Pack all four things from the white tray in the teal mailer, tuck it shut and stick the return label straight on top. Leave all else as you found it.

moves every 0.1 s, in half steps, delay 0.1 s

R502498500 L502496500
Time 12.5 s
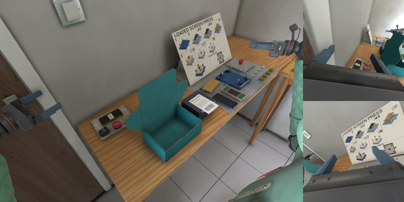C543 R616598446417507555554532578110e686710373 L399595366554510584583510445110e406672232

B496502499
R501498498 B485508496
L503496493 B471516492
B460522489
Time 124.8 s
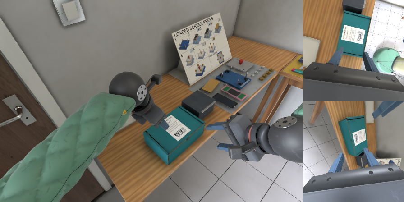C543 R541613326454571554455429554060e679535335 L500610343531591530564504423060e431561211

hold
L502498500
hold
hold
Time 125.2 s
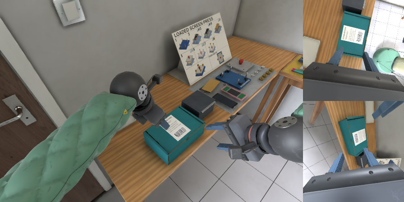C543 R541613326454571554455429554060e679535335 L500610343531591530564504423060e432561211

hold
hold
hold
hold
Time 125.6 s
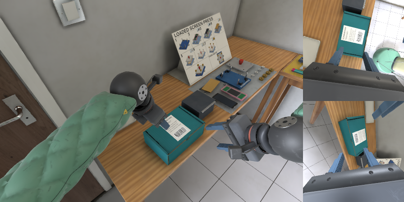C543 R541613326454571554455429554060e679535335 L500610343531591530564504423060e432561211

done
